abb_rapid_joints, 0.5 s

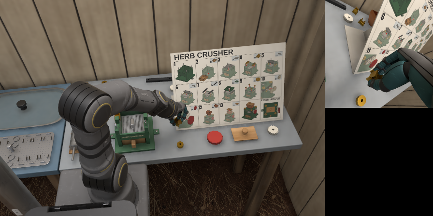R joints 18 -7 -20 145 -59 10 66, 324 -218 99, 0 0 -100, 66 -75 0, 16, tips 12 23 105, 17 51 106, 3 52 105. Torso joints 532. Base. Camera -371 -164 956, 66 0 -75, -6 -100 -5
MoveAbsJ [18.2,-6.7,-19.9,144.8,-59.3,9.6,66.0], vmax, fine, tool0;
g_MoveTo 16.3;
Set_thumb [12.0,22.6,104.8];
Set_index [16.9,50.6,106.2];
Set_middle [3.1,52.4,105.2];
Set_torso [532.0];
Set_base [0.0,0.0,0.0];

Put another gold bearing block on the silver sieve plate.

MoveAbsJ [23.5,-8.9,-5.0,144.2,-58.7,20.9,80.4], vmax, fine, tool0;
g_MoveTo 1.8;
Set_thumb [13.6,38.7,100.2];
Set_index [16.6,38.4,102.0];
Set_middle [3.3,49.0,103.8];
Set_base [0.0,-0.1,0.0];
